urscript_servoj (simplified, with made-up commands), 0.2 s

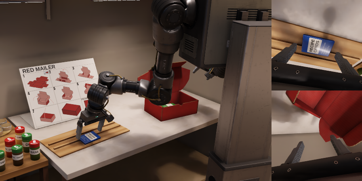R joints 8 10 -42 120 62 -70 7, 515 -160 220, 75 6 -66, 28 87 40, 76. L joints 19 -12 65 103 77 -77 -116, 303 495 46, 25 13 -96, -47 88 0, 110. Torso joints 926. Base. Camera -1028 741 741, 89 -30 -34, -31 -95 5
right: servoj([0.1342, 0.1754, -0.7382, 2.0984, 1.0802, -1.2201, 0.1212])
right: rq_move(79)
left: servoj([0.3403, -0.2117, 1.1410, 1.8004, 1.3367, -1.3465, -2.0321])
left: rq_move(0)
set_torso([0.926])
set_base([0.000, 0.000, 0.0000])

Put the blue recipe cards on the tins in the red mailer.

right: servoj([0.1348, 0.1745, -0.7411, 2.0991, 1.0885, -1.2186, 0.1140])
left: servoj([0.4421, -0.2194, 1.2815, 1.7953, 1.3494, -1.2825, -2.1853])
set_base([0.000, 0.000, -0.0003])
